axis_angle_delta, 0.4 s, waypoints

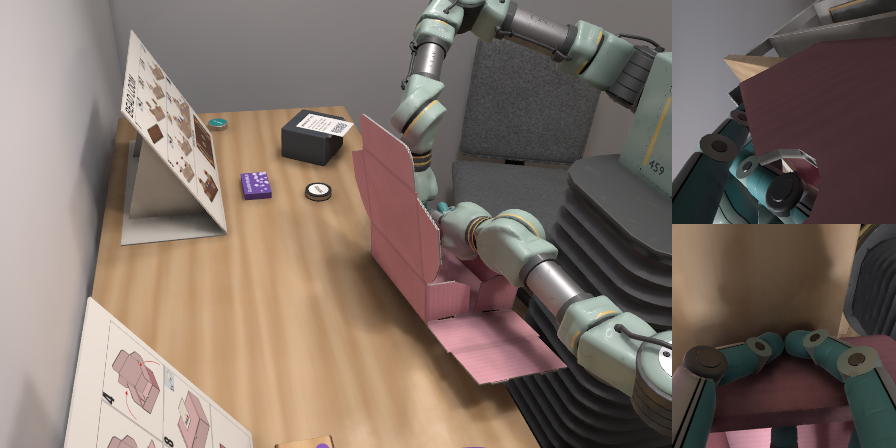R 490 -152 27, 0 6 -100, -87 49 3, 9, tips 0 -9 147, 9 4 148, -16 9 147. L 436 -129 67, 4 -88 -47, 1 48 -88, 39, tips 0 -34 130, 17 -20 156, -10 -20 155. Base. Camera 850 680 675, -21 -79 -57, -97 23 4

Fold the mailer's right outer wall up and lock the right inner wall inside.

right position: 0.1 0.0 -0.1; rotation: 0.05 1.00 -0.02 0.1; gripper: 0.0; thumb: 0.0 1.0 -0.5; index: -1.2 -0.6 -0.7; middle: 1.3 -0.8 -0.6
left position: 0.1 0.4 -2.3; rotation: 0.93 0.35 0.13 3.8; gripper: 3.7; thumb: 0.0 0.1 0.0; index: -1.0 4.2 -1.2; middle: -0.6 4.7 -1.0
base: 0.0 0.0 0.0
